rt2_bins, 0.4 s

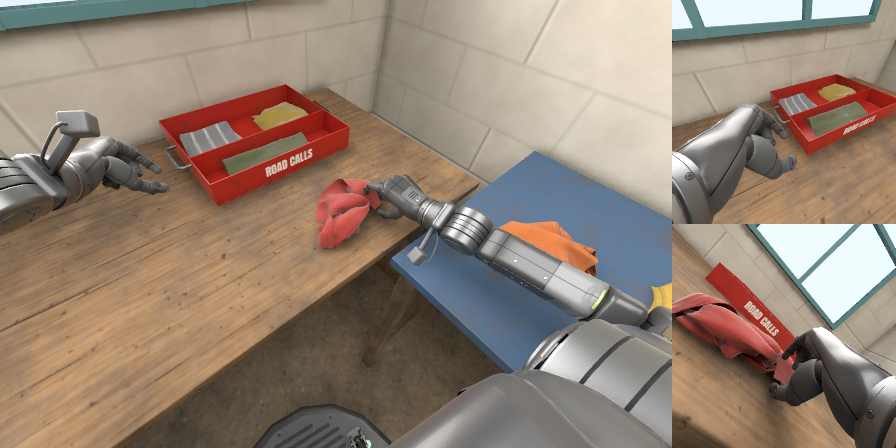R 479 -360 832, 66 6 -75, 71 30 64, 27, tips 15 18 124, 15 77 125, 7 43 74, -10 40 66, -21 39 59. L 585 46 966, 19 -56 -80, -98 -9 -18, 17, tips 15 -24 124, 15 -69 125, 6 -44 74, -10 -41 66, -22 -39 59. Base. Head -28 44. Camera 120 -39 1299, 55 -34 -76, -47 -88 5

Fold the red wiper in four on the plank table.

0 135 128 129 128 128 128 171 128 131 128 128 128 128 128 128 128 128 128 128 128 128 128 128 128 128 128 128 128 210 128 128 128 128 128 128 128 128 128 128 128 128 128 128 128 128 128 128 128 128
